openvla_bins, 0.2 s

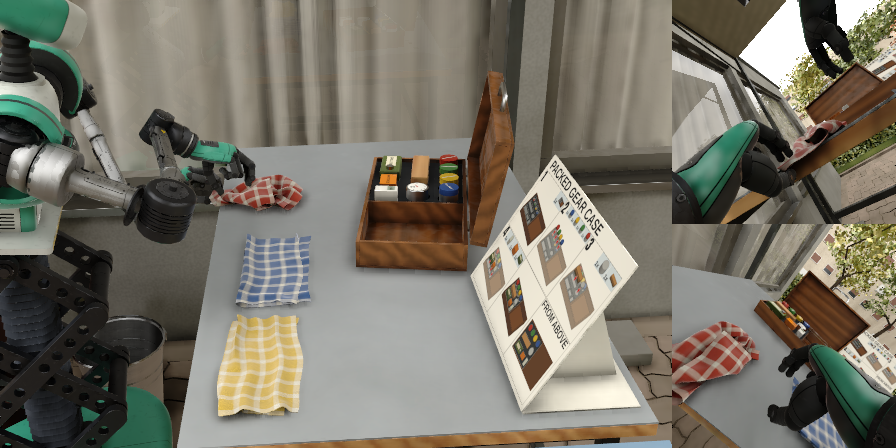R -233 -90 1877, 29 82 50, 93 -35 4, 50, tips 15 14 124, 24 79 125, 7 79 125, -10 40 66, -21 39 60. L -302 -78 2081, 92 29 27, -38 84 39, 16, tips 15 -31 124, 24 -61 125, 6 -63 125, -10 -40 66, -22 -39 60. Base. Camera 1702, -3 -89 -46

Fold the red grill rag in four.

128 128 128 128 128 128 133 128 128 128 128 128 128 128 128 128 128 128 128 128 128 128 127 127 127 128 128 128 24 128 126 128 128 130 128 128 130 128 128 128 128 128 128 128 128 128 128
